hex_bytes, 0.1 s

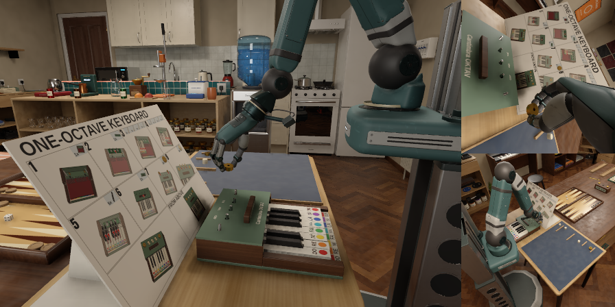R -7 227 685, -12 96 25, -90 0 -44, 16, tips 15 33 123, 24 67 125, 7 60 125. Base. Camera 341, 0 28 96, 100 1 0

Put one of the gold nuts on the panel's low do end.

9018837BC7D1804757FCC800800800800800800800800800800800800
